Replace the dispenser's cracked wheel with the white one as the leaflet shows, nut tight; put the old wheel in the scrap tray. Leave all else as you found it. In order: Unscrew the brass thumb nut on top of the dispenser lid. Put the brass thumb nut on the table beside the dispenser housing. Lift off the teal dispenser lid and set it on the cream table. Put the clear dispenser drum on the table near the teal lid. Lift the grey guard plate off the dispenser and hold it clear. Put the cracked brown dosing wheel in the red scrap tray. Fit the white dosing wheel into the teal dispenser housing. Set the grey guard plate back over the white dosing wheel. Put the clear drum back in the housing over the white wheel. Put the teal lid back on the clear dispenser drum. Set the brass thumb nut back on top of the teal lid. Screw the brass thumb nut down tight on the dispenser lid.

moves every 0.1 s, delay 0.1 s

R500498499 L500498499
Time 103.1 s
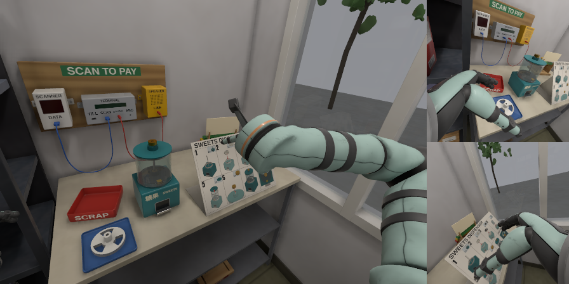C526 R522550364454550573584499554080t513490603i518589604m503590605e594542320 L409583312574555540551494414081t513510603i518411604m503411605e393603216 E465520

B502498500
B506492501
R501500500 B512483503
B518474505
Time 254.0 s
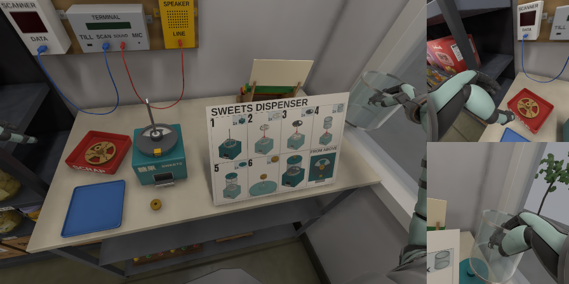C549 R616575362475576560560464572000t514534603i518545605m506543603e609604264 L408572315526582551590500456046t513490605i518432605m503431605e370558230 E481542

R493453526501495500500e510466537
R490454524501495500500e506465535
R483455521501495499500e505465531
R476458517501494499500m498491495e503467527
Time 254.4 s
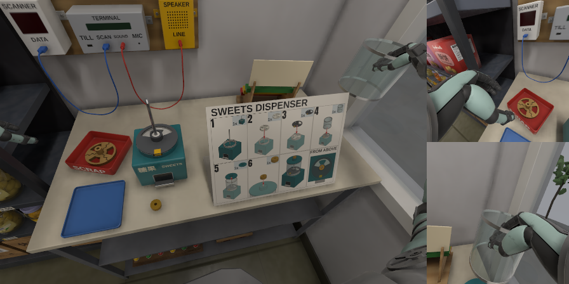C549 R612556374470576557554464576000t514534603i518545605m506543603e615589280 L408572316525582551590500456046t513490605i518432605m503431605e370558230 E481542

R467463510501493500500
R458469502501493500500
R453479494501494500500m502493496
R450486489501494500500
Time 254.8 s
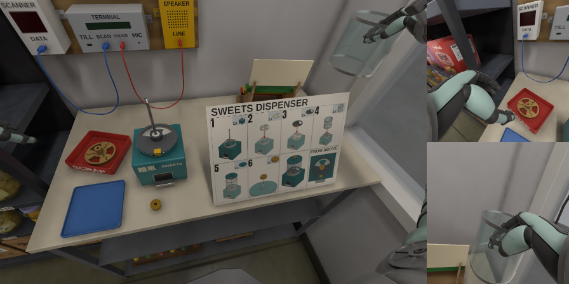C549 R597542377465577554547464581000t514534603i517545605m502542603e616575289 L408572315525582551590500456046t513490605i518432605m503431605e370558230 E481542

R449491486501494500500e497495507
R449495484501494500500t502530482e496495508
R449496483501494500500m501492495e497492508
R449497483500494500500e497488509
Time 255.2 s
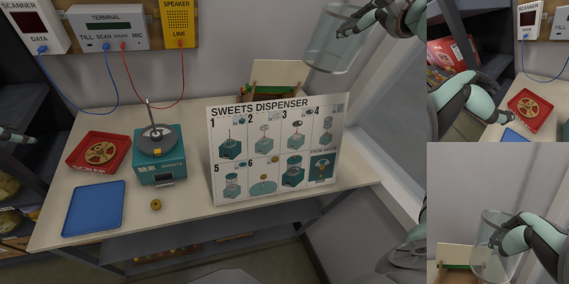C549 R575539372461576552540463584000t514534603i517545605m503543603e616571292 L408572315525582551590500456046t513490605i518432605m503431605e370558230 E481542

R449496482500494500500e495485511
R449496482500494500500e494484513
R449496482501494500500t501530482m499491494e492482515
R449496482501494501500e486483519
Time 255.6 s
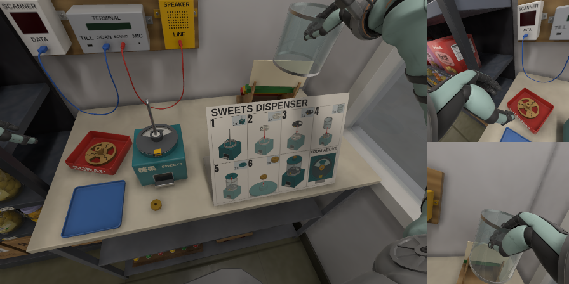C549 R553538365458577548533463587000t514534603i517545605m505543603e614564297 L408572315525582551590500456046t513490605i518432605m503431605e370558230 E481542

R449495483500494501500e481484523
R449496483500494500500e477485525
R449496482500494500500e472488527
R449495482500494501500e467491528
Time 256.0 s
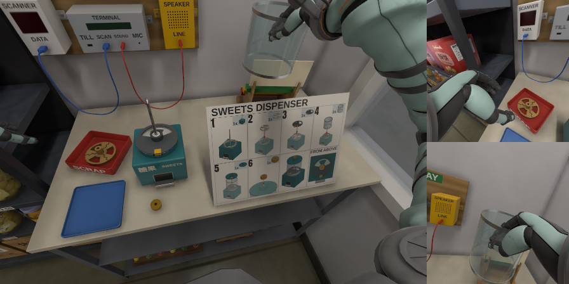C549 R531537358455577545527463589000t514534603i517545605m505543603e607555306 L408572315525582551590500456046t513490605i518432605m503431605e370558230 E481542

R448496482501494501500e462493528
R449495482501494500500e459492526
R450495482500494500500e458491523
R450495482500494500500e456491520
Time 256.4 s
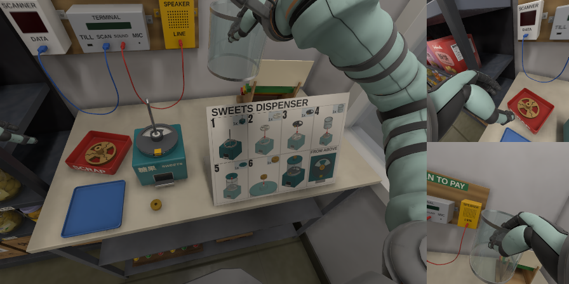C549 R509536351451577542520463591000t514534603i517545605m505543603e592551317 L408572315525582551590500456046t513490605i518432605m503431605e370558230 E481542

R451495482501494500500e455493517
R452495482501494500500e453493513
R452497482500494500500
R453498482500494501500
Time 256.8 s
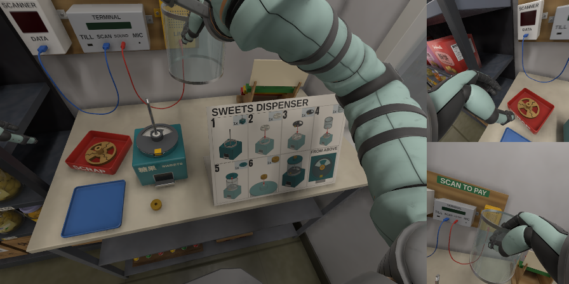C549 R487535344448577538513463592000t514534603i517545605m505543603e572546325 L408572315525582551590500456046t513490605i518432605m503431605e370558230 E481542

R456500481500494501500
R461502481501495500500
R470507482501496500500
R478511482500497501500t500529483i497475485m499490494
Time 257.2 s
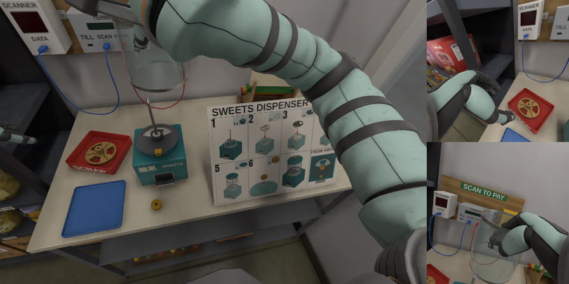C549 R468536337446577534505463593000t514534603i517545605m505543603e554543327 L408572315526582551590499456046t513490605i518432605m503431605e370558230 E481542

R485512484500498501500e482511499
R491511486500498500500e489512500
R497506491e496507500
R501500497501499501500i497476486m499489493e500503500
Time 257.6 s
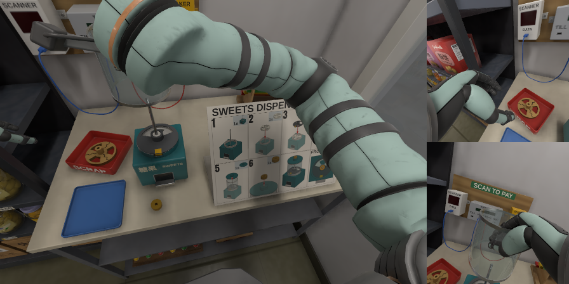C549 R461542331445577532503464593000t513534603i519544605m505543603e546546326 L408572315526582551590499456046t513490605i518432605m503431605e370558230 E481542

R502498499
hold
hold
hold
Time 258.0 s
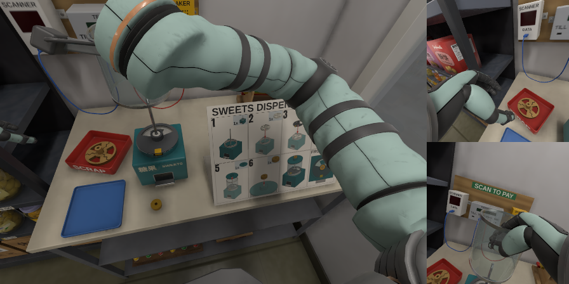C549 R461542330444576532502463593000t513534603i518545605m505543603e546546326 L408572315526582551590499456046t513490605i518432605m503431605e370558229 E481542

hold
R503498499i497475485
hold
hold
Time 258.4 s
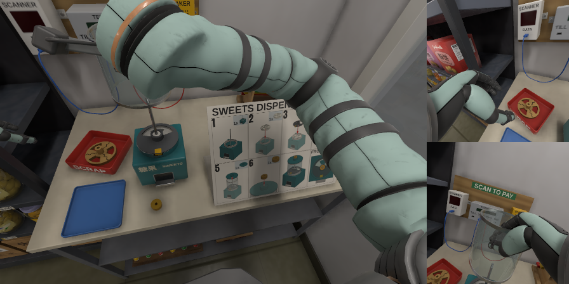C549 R462542331444577532502463593000t513534603i518545605m505543603e546546326 L408572315526582551590499456046t513490605i518432605m503431605e370558230 E481542

hold
R502513498500500500500
R503529498
R503538499500500499500t501529483i497476485
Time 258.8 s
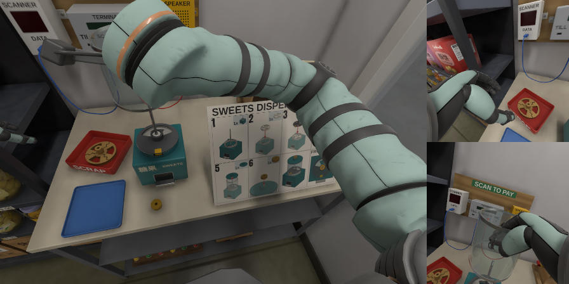C549 R462547330444577531502464593000t513534603i518544605m505543603e547548327 L408572315526582551590499456046t513490605i518432605m503431605e370558230 E481542

R504542499
R504541498500500499500
R503537498
R502531498
